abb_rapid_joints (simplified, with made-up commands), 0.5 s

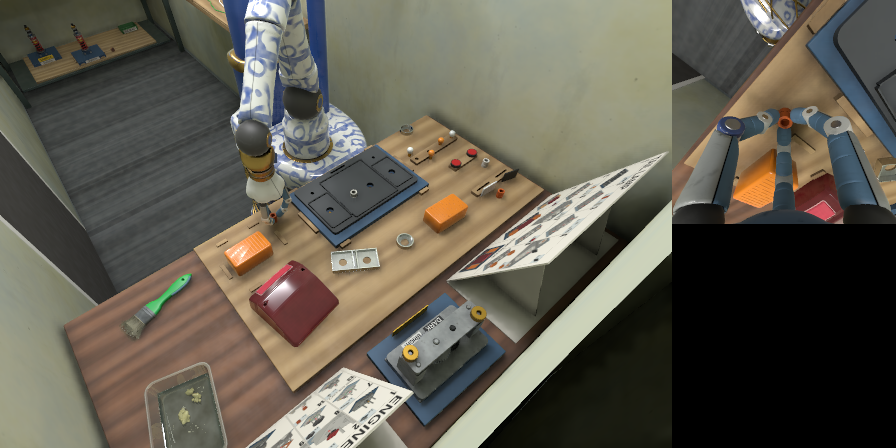R joints 59 7 8 128 -1 46 -65, 262 -258 801, -1 1 -100, 97 25 -1, 15, tips 0 -14 147, 15 8 147, -13 7 148. Torso joints 364. Base. Camera 878 -520 1574, -49 37 -79, 63 78 -2
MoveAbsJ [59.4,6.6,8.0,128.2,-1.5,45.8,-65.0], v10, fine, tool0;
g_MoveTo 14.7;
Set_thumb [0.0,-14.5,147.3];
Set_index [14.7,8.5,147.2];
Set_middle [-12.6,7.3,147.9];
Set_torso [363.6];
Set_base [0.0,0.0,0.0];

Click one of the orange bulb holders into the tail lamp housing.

MoveAbsJ [58.6,3.7,8.7,127.0,-0.9,49.9,-66.9], v50, fine, tool0;
g_MoveTo 0.4;
Set_thumb [0.0,-7.5,143.3];
Set_index [4.7,2.5,141.2];
Set_middle [-3.6,1.9,141.7];
Set_base [0.0,0.1,0.0];
